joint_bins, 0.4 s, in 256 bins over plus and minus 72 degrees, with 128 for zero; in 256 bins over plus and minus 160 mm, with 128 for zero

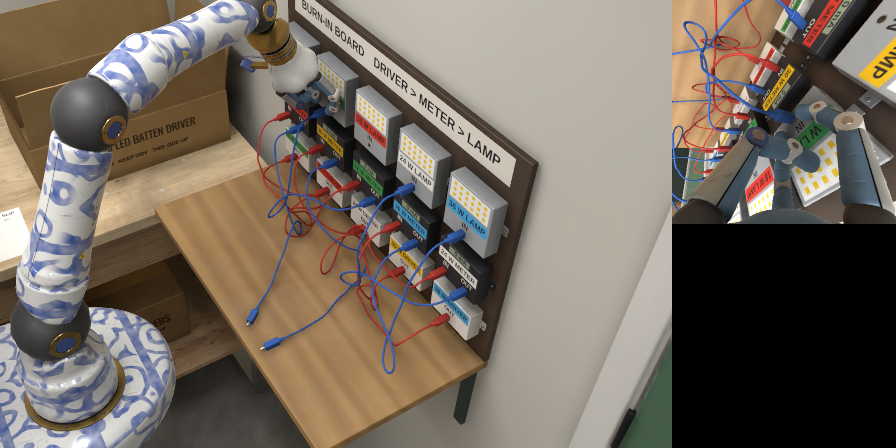R joints -6 17 17 77 -17 61 22, 611 149 272, 47 0 -88, 88 7 47, 35, tips 0 28 102, 22 10 145, -22 9 145. Torso joints 526. Base. Camera 25 -831 1053, 40 61 -68, 85 -53 2

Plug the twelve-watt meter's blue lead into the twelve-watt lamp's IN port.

137 121 138 133 126 128 54 52 128 128 128 122 127 129 130 129 129 128 128 128 128
